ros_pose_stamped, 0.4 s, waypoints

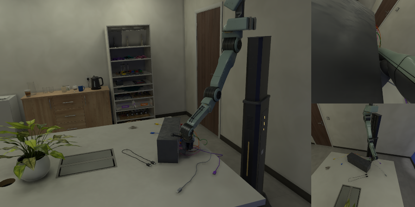R 221 444 784, 9 5 -99, 37 -93 -2, 2, tips 22 41 129, 24 71 131, 8 52 90, -14 48 80. Base. Camera -638 1734 1574, 63 -73 -26, -77 -64 -5
pose: {position: {x: 0.2211, y: 0.4439, z: 0.7836}, orientation: {x: -0.981, y: -0.187, z: -0.049, w: 0.018}}
gripper: {position: 0.0016}
thumb: {thumb_x: 0.0219, thumb_y: 0.0410, thumb_z: 0.1285}
index: {index_x: 0.0240, index_y: 0.0714, index_z: 0.1306}
middle: {middle_x: 0.0083, middle_y: 0.0520, middle_z: 0.0895}
ring: {ring_x: -0.0135, ring_y: 0.0484, ring_z: 0.0796}
base: {forward: 0.0000, left: 0.0000, turn_left: 0.000}

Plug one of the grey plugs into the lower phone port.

pose: {position: {x: 0.2222, y: 0.4449, z: 0.7844}, orientation: {x: -0.981, y: -0.187, z: -0.049, w: 0.017}}
gripper: {position: 0.0011}
thumb: {thumb_x: 0.0220, thumb_y: 0.0417, thumb_z: 0.1288}
index: {index_x: 0.0239, index_y: 0.0711, index_z: 0.1306}
middle: {middle_x: 0.0083, middle_y: 0.0520, middle_z: 0.0897}
ring: {ring_x: -0.0135, ring_y: 0.0484, ring_z: 0.0797}
base: {forward: 0.0001, left: 0.0000, turn_left: 0.000}
